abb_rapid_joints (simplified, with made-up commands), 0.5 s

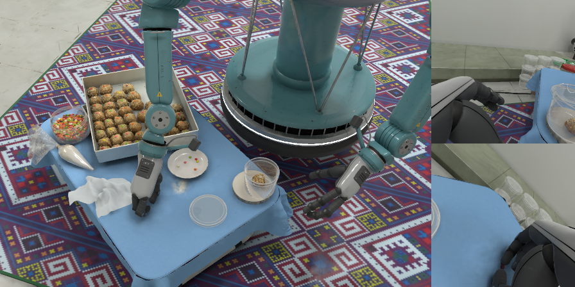R joints 48 15 -66 27 -42 -16 114, 549 -270 -4, 2 -2 -100, 99 -12 2, 2, tips 18 35 106, 18 60 107, 6 43 74. L joints 29 15 -51 39 3 29 74, 428 93 38, 3 -75 -66, -100 -4 0, 95, tips 15 8 124, 21 -102 125, 4 -102 126. Torso joints 25. Camera 1102 39 851, -67 -18 -72, -28 96 2
T_ROB_R: MoveAbsJ [48.3,14.6,-66.2,26.9,-42.5,-16.3,113.6], v10, fine, tool0;
T_ROB_R: g_MoveTo 2.0;
T_ROB_R: Set_thumb [17.7,34.6,106.2];
T_ROB_R: Set_index [18.5,59.7,107.5];
T_ROB_R: Set_middle [6.2,43.3,74.4];
T_ROB_L: MoveAbsJ [29.2,15.2,-51.3,38.9,3.1,28.7,74.1], v10, fine, tool0;
T_ROB_L: g_MoveTo 95.3;
T_ROB_L: Set_thumb [14.6,8.3,124.1];
T_ROB_L: Set_index [21.5,-102.1,125.4];
T_ROB_L: Set_middle [4.0,-101.8,125.5];
Set_torso [24.6];

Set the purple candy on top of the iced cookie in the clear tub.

T_ROB_R: MoveAbsJ [48.5,14.5,-66.0,26.9,-41.9,-16.2,112.7], v10, fine, tool0;
T_ROB_R: g_MoveTo 2.1;
T_ROB_R: Set_thumb [18.0,34.7,107.1];
T_ROB_R: Set_index [18.0,59.1,108.1];
T_ROB_R: Set_middle [6.1,43.3,74.8];
T_ROB_L: g_MoveTo 95.2;
T_ROB_L: Set_thumb [14.6,8.4,124.6];
T_ROB_L: Set_index [21.5,-102.2,125.7];
T_ROB_L: Set_middle [4.0,-101.2,125.4];
